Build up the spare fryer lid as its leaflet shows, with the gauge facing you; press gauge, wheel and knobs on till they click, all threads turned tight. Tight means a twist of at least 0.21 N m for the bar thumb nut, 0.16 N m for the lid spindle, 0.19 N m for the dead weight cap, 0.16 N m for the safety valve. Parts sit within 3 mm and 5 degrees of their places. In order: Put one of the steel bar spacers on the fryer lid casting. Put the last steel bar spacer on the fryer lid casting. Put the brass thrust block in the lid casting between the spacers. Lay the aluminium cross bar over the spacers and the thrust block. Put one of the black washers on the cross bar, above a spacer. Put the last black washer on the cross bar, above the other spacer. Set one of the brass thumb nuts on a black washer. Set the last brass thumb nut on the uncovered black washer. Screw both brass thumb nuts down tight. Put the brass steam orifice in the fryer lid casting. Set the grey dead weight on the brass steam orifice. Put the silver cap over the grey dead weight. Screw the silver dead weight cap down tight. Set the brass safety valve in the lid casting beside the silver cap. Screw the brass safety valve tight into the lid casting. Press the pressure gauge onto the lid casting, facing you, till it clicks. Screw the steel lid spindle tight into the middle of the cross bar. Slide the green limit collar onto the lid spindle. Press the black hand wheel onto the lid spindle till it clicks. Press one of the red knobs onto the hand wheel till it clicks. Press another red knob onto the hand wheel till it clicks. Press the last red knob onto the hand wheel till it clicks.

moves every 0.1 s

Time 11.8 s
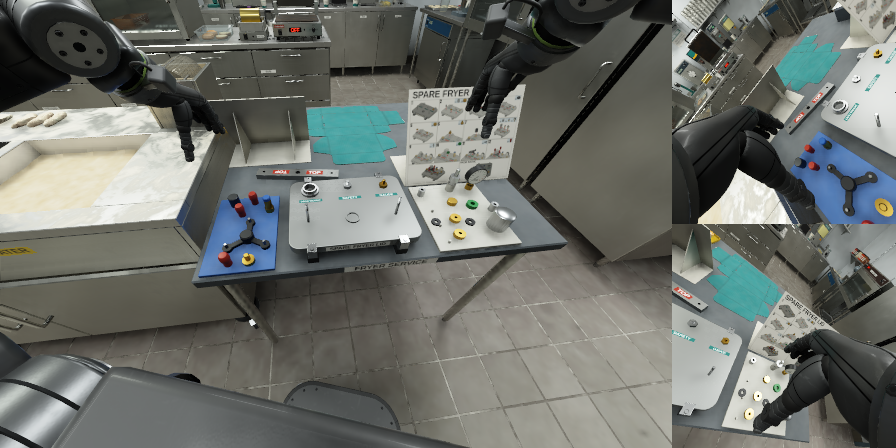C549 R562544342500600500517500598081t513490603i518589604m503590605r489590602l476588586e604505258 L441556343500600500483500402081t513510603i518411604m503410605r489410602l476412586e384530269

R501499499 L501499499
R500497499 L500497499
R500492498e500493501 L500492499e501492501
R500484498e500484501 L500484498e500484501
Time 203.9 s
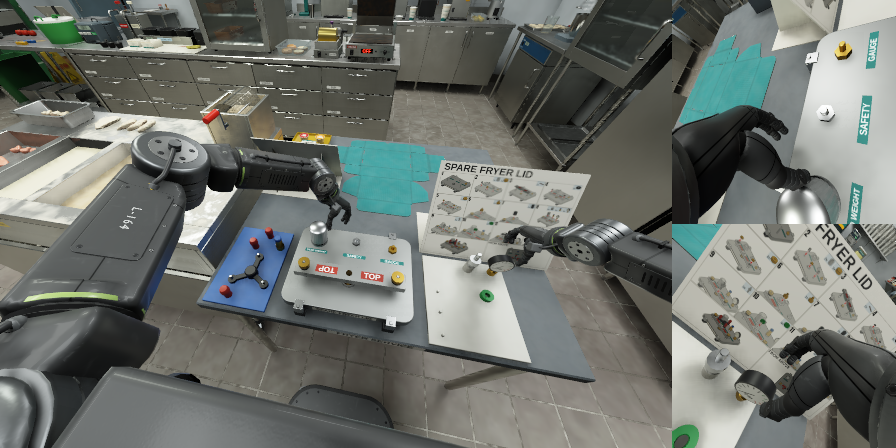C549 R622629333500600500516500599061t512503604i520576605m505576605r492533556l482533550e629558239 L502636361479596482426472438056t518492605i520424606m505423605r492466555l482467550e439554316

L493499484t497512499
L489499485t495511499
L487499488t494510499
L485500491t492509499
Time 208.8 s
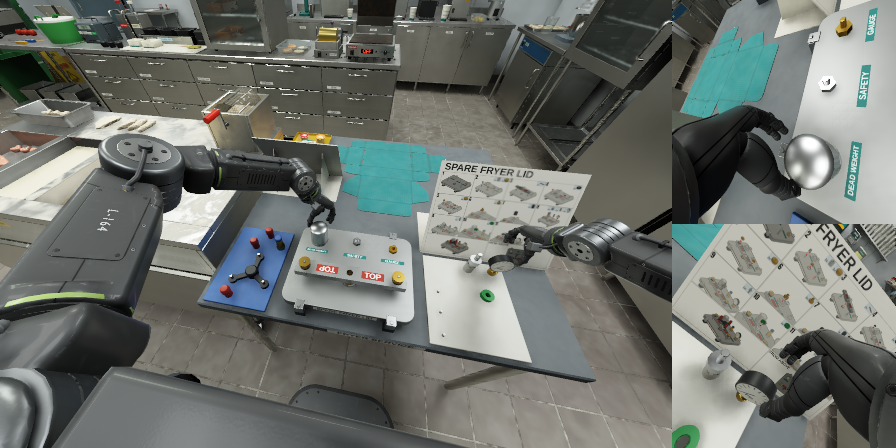C549 R623629333500600500516500599061t512503604i520576605m505576605r492533556l482533550e630558240 L490636364479596481426472438059t503496604i520424606m505423605r492466555l482467550e430553314

L508500512t507493501
L511499510t509495501
L514499507t509497501
L515499505t510498501
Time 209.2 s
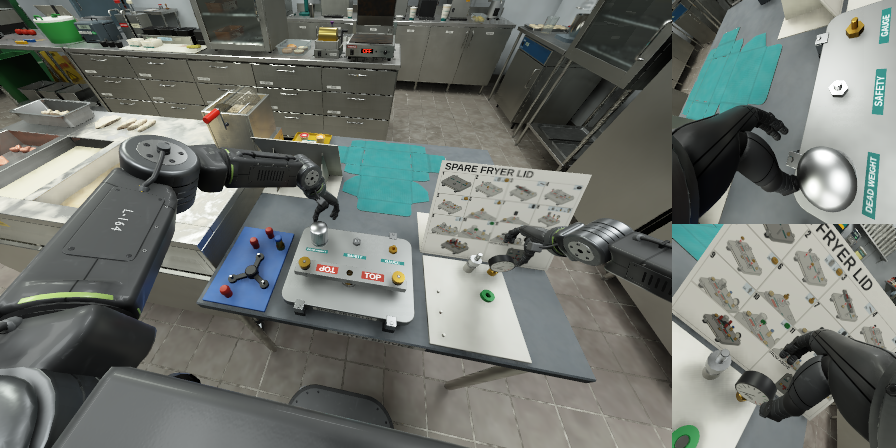C549 R623629333500600500516500599061t512503604i520576605m505576605r492533556l482533550e630558239 L493636367479596482426472439056t507492604i520424606m505423605r492466555l482467550e435555315

L516500501t510500501
L516499497t510502500
L515499493t510504500
L514500490t511506500
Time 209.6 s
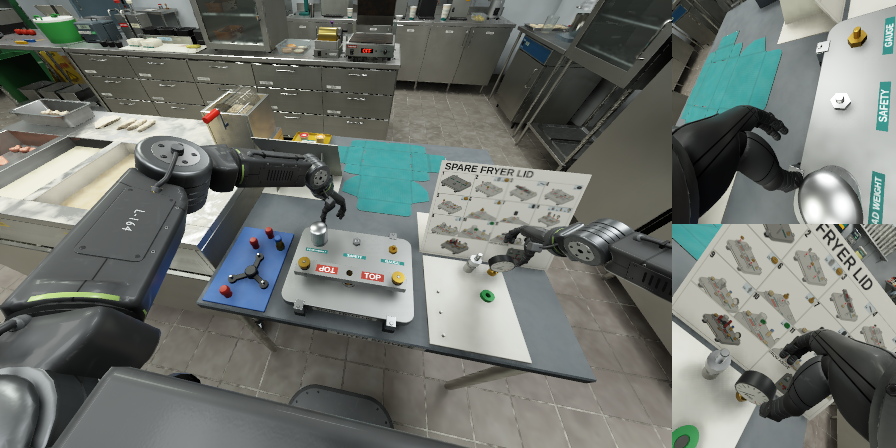C549 R623629332500600500516500599061t512503604i520576605m505576605r492533556l482533550e629558239 L498636367479596482426472439053t511489604i520424606m505423605r492466555l482467550e439555316

L511500487t510508500
L508500485t508510500
L503500488t505511500
L500500493t502511500
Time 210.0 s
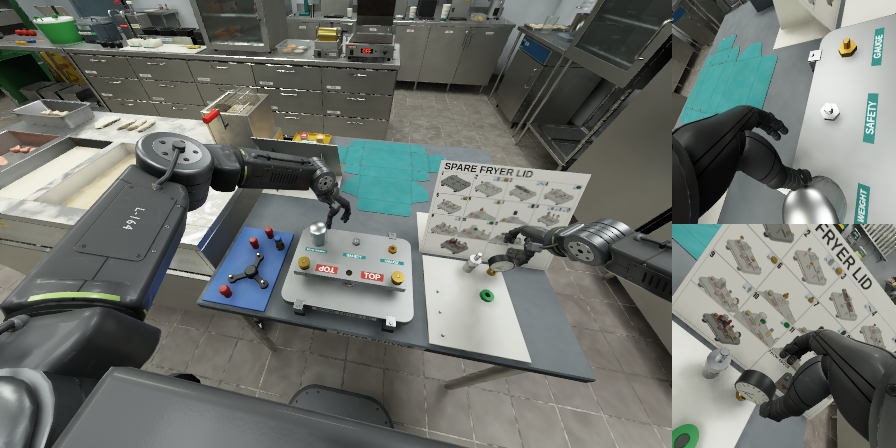C549 R622629333500600500516500599061t512503604i520576605m505576605r492533556l482533550e629558239 L502636364479596482426472438057t520493605i520424606m505423605r492466555l482467550e440554316

Lt499511499
Lt496511499
Lt494511499
Lt492511499
L497499497t491512498
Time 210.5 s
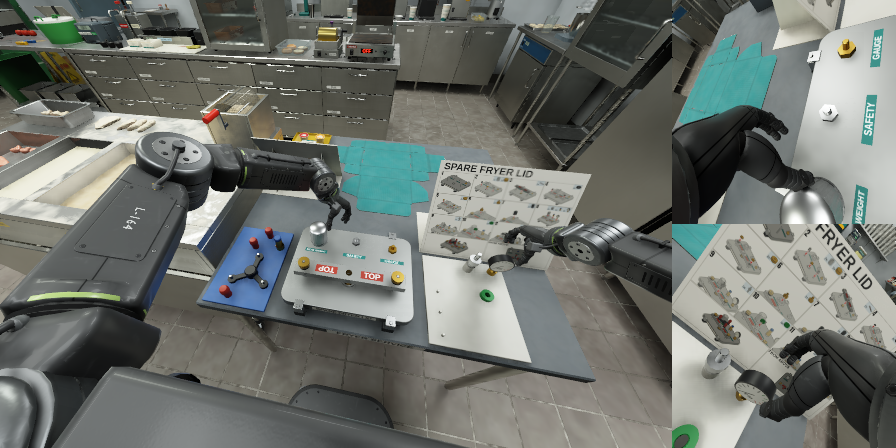C549 R622629333500600500516500599061t512503604i520576605m505576605r492533556l482533550e629558239 L502636363479596482426472438059t521495605i520424606m505423605r492466555l482467550e440554316

L496499495t489512498
L496499493t489512497
L495499492t489513497
L495499491t489515497
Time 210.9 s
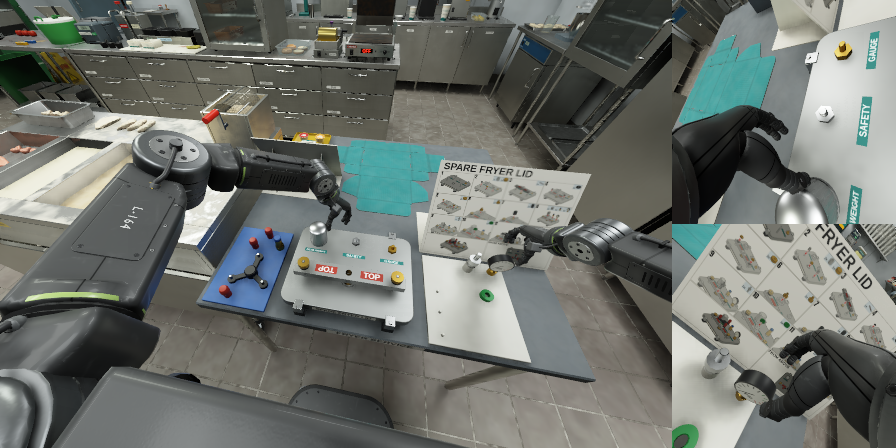C549 R622629333500600500516500599061t512503604i520576605m505576605r492533556l482533550e629558239 L502636361479596482426472438058t517494605i520424606m505423605r492466555l482467550e439553316

L494499492t489515497
L493499493t488516497
L492498494t487514496
L492498494t486513496e499495500
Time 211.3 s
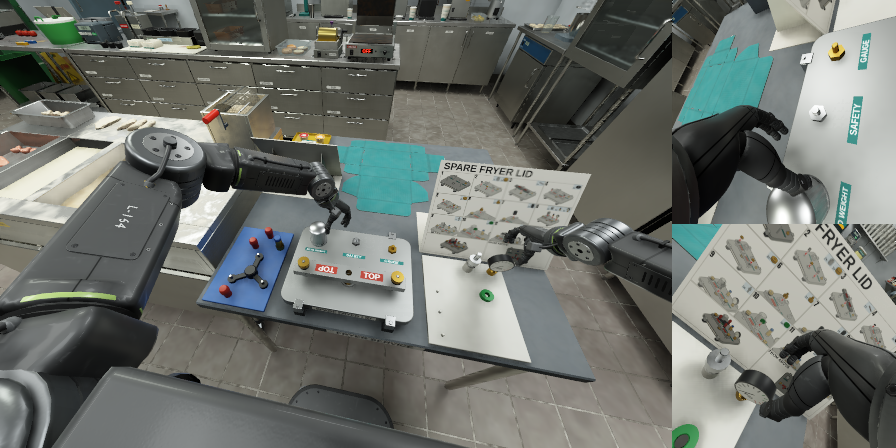C549 R622629333500600500516500599061t512503604i520576605m505576605r492533556l482533550e629558240 L501636359480596482427473438061t517497605i520424606m505423605r492466555l482467550e437552316

L491498495t485512495e497494499
L491498495t485510496e496496499
L491499496t485507496
L491499497t485505496
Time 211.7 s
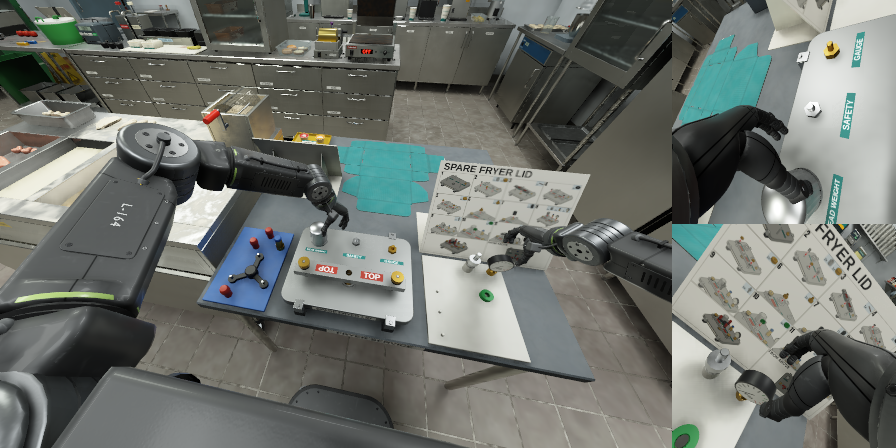C549 R622629333500600500516500599061t512503604i520576605m505576605r492533556l482533550e629558240 L499637357479596482427473438066t515502603i520424606m505423605r492466555l482467550e436551316

L491499498t485504497
L490498499t485503497
L490498500t485501497
L490498500t485500498
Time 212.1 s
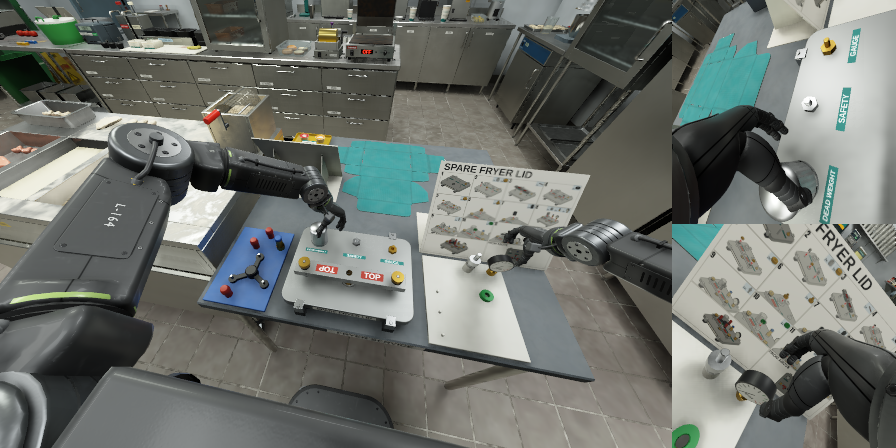C549 R622629333500600500516500599061t512503604i520576605m505576605r492533556l482533550e629558240 L497637356479596482427473438073t510509601i520424606m505423605r492466555l482467550e434550315

L491499500
L492500500t492496499
L492500501t496496500
L492500502t499496500
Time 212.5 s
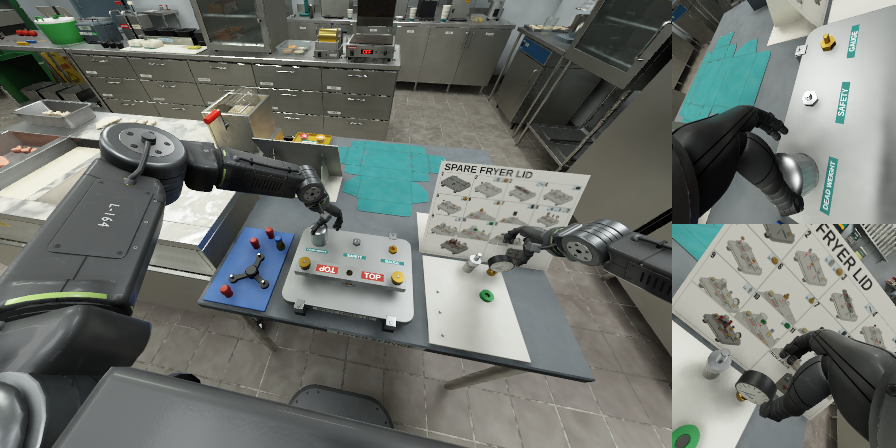C549 R622629333500600500516500599061t512503604i520576605m505576605r492533556l482533550e629558240 L495636356479596482427472438072t502508600i520424606m505423605r492466555l482467550e432550315

L492500503t501496501
L492500503t502497501
L493500503t503497501
L493500503t503497501
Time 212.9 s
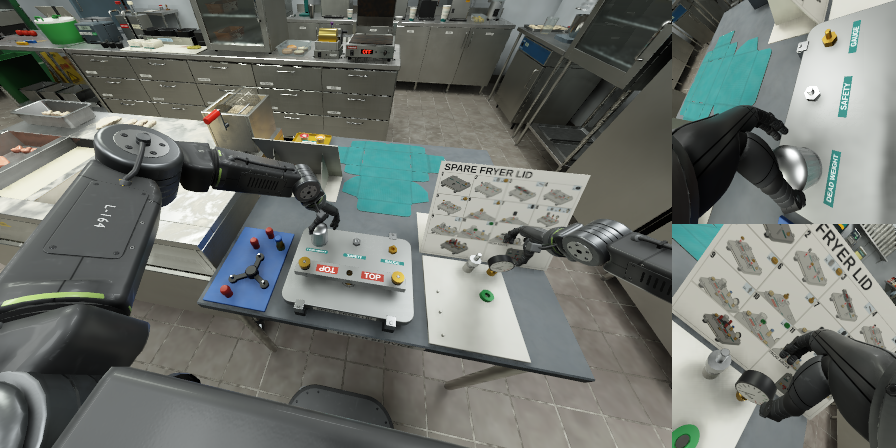C549 R623629333500600500516500599061t512503604i520576605m505576605r492533556l482533550e629558240 L493636357479596482426472438070t506506601i520424606m505423605r492466555l482467550e430550314

L494500504t503497501
L494501505t503497501
L495501505
L495501505
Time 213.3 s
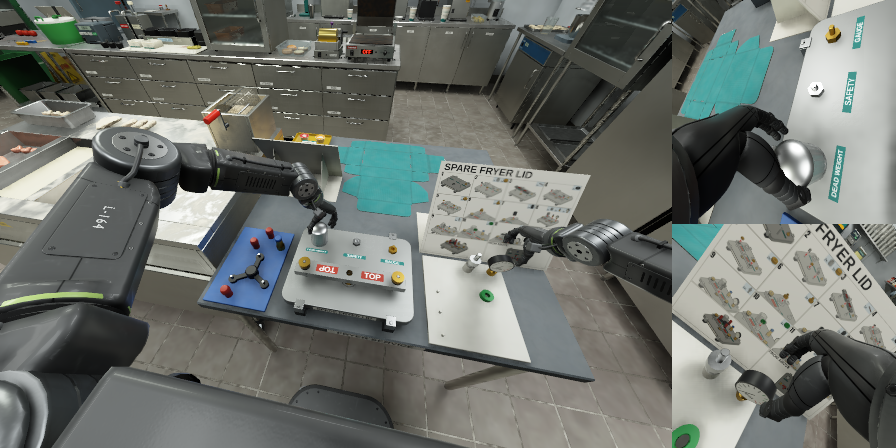C549 R623629333500600500516500599061t512503604i520576605m505576605r492533556l482533550e629558240 L491636358479596482426472438070t511506602i520424606m505423605r492466555l482467550e430551314

L495500506t499496501
L496500507
L498500507t499495501
L500500506t499495500
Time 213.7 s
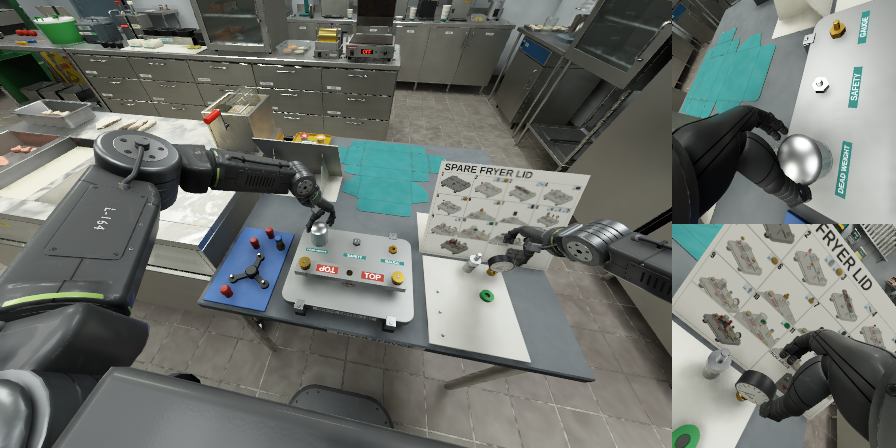C549 R623629333500600500516500599061t512503604i520576605m505576605r492533556l482533550e630558240 L490636361479596482426472438069t512505603i520424606m505423605r492466555l482467550e430552314

L501500507t499495500
L502500507t500495500
L502500507t501495501
L502499506t502495501
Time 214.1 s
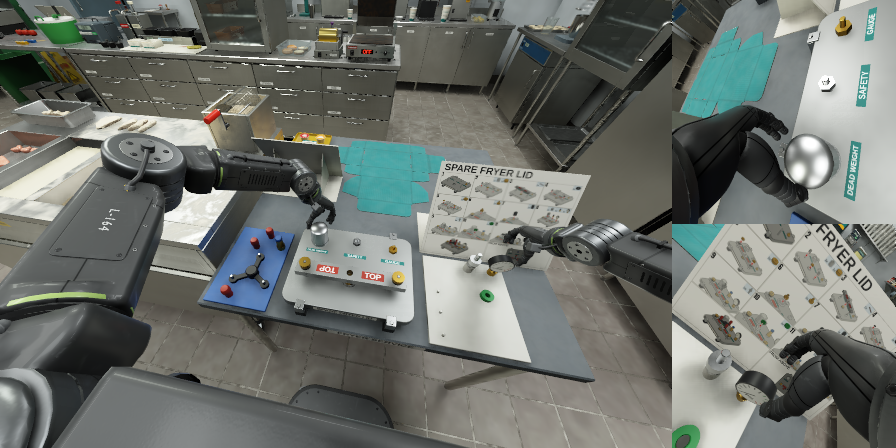C549 R623629333500600500516500599061t512503604i520576605m505576605r492533556l482533550e630558240 L490637363479596482426472439067t509503603i520424606m505423605r492466555l482467550e431554314

L503499505t504495501
L505499505t504495500
L506500504t505495500
L507500505
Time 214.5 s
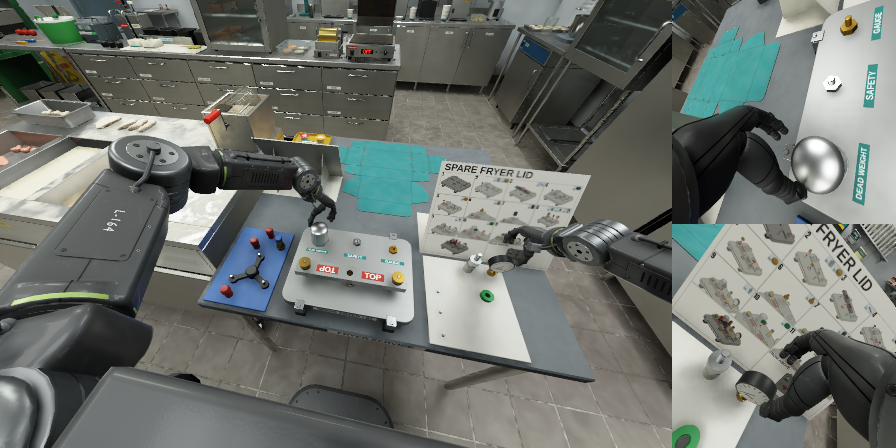C549 R623629333500600500516500599061t512503604i520576605m505576605r492533556l482533550e630558240 L490636366479596482426472439065t508501603i520424606m505423605r492466555l482467550e433555315

L507500504t507495501
L507499503t508496501
L508498502t509495501
L509498501
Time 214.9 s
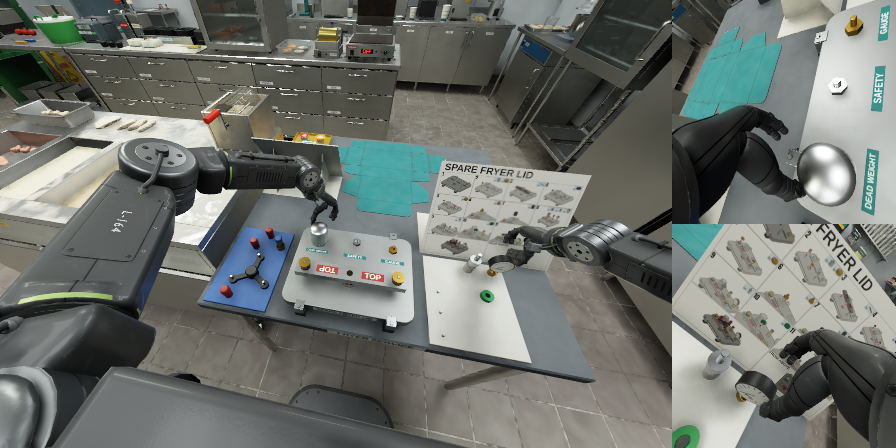C549 R623629333500600500516500599061t512503604i520576605m505576605r492533556l482533550e630558239 L492637367479596482426472439063t508499604i520424606m505423605r492466555l482467550e435556315

L509499500t510495501
L509499499t511495501
L509499499t513495501
L510499498
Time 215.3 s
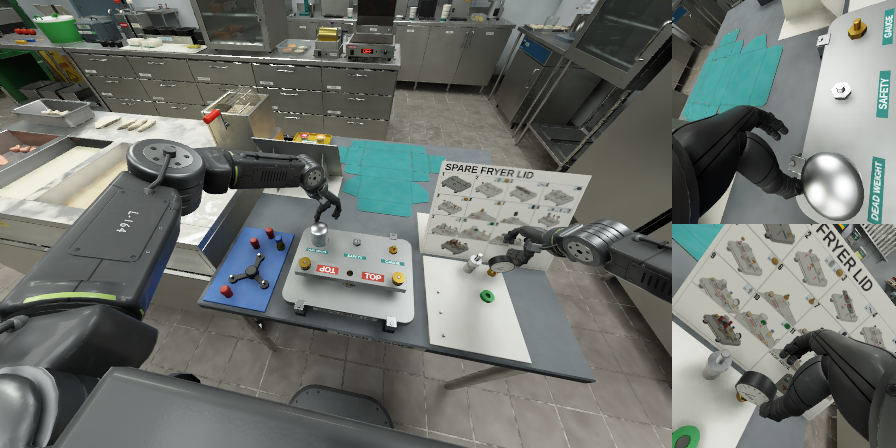C549 R623629332500600500516500599061t512503604i520576605m505576605r492533556l482533550e630558239 L494637368479596482426472439060t508496604i520424606m505423605r492466555l482467550e437556315

L510499496t514497500
L510499495t515497500e510498502
L510499494t517496500
L510499493t518498500
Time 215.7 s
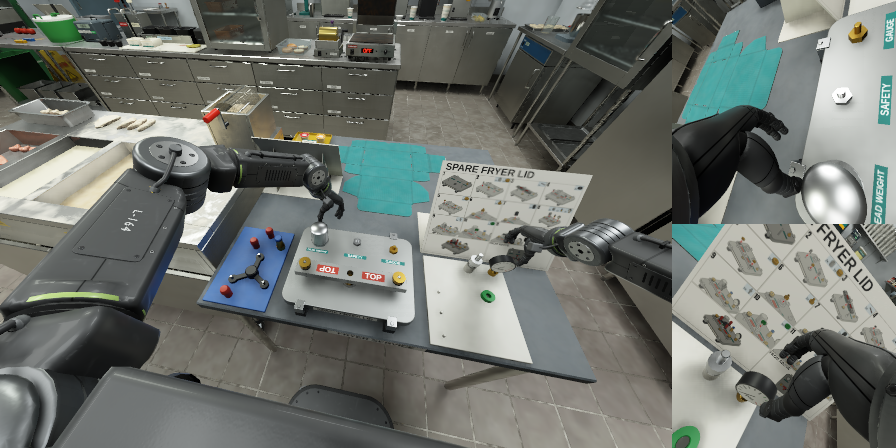C549 R623629332500600500516500599061t512503604i520576605m505576605r492533556l482533550e630558239 L497636368479596482426472439057t508493604i520424606m505423605r492466555l482467550e439555315

L510499493t518501500
L510499492t520502500
L499498498500500500500t521502500
L497498498t522503500
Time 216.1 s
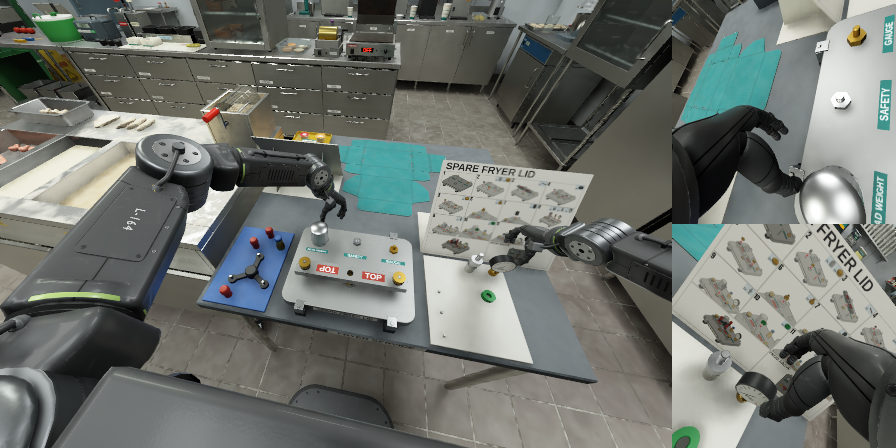C549 R623628332500600500516500599061t512503604i520576605m505576605r492533556l482533550e630557238 L499636367479596482425473440057t507493604i520424606m505423605r492466555l482467550e440555315

Lt523503500
Lt520506499
Lt519507499
Lt519508498
